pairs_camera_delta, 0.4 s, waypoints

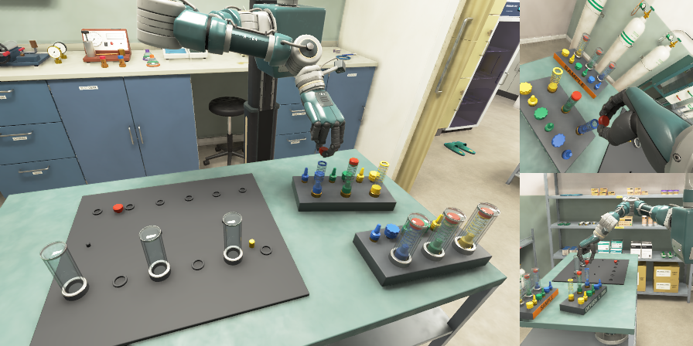R 157 -59 669, -2 84 53, 46 48 -75, 15, tips 15 31 124, 23 60 125, 6 61 125, -10 43 56, -22 41 51. Base. Camera 501, 4 -82 -57

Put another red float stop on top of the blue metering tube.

position x=+1 y=+7 z=+6 rotation rx=+0.0 ry=+0.1 rz=-0.2 grip=-14 thumb thumb_x=+1 thumb_y=+15 thumb_z=-5 index index_x=-1 index_y=-8 index_z=-3 middle middle_x=+0 middle_y=-8 middle_z=-3 ring ring_x=+0 ring_y=+0 ring_z=+0 little little_x=+0 little_y=+0 little_z=+0 | base forward=+0 left=+0 turn_left=+0.0
